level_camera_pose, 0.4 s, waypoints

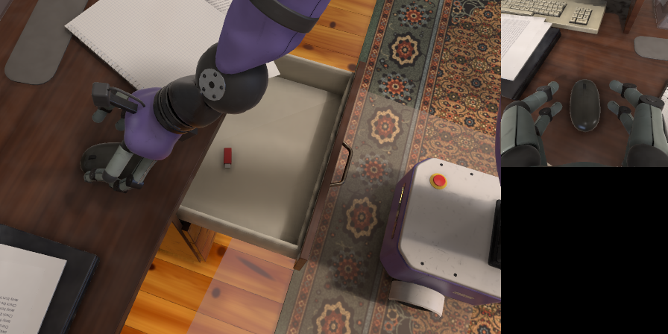R -204 540 249, -73 68 -1, -2 -1 100, 76, tips 18 -46 147, 18 46 146, -18 46 146, -18 -46 146. Camera 1347, 0 93 38, 100 0 0
R449635312427568499498499600076t500500500i500500500m500500500r500500500

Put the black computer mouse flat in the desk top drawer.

R445643313427568499498500600076
